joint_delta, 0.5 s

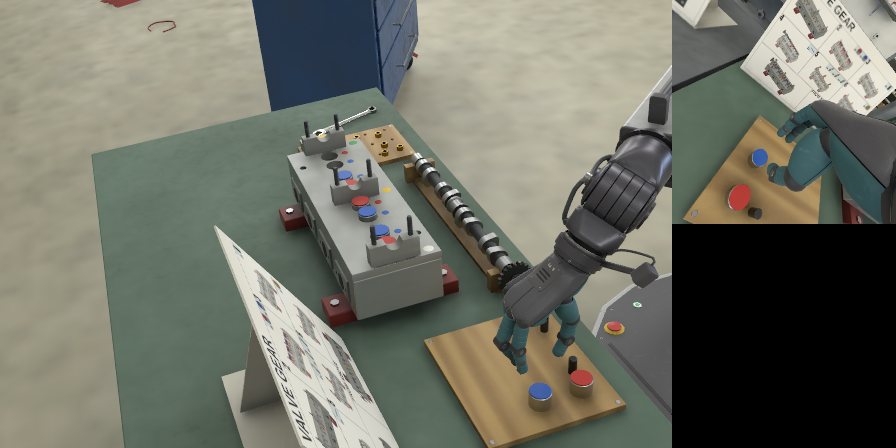R joints -37 88 248 -25 -60 44, 742 452 72, 0 -1 -100, 100 0 0, 42, tips 15 19 122, 24 76 123, 6 75 123, -9 31 79, -18 32 70. Torso joints 626. Base. Camera 1156 1193 850, -19 -82 -55, -95 29 -12

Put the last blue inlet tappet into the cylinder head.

R498486502497513509501t500500500i500500500m500500500r500500499l500500501
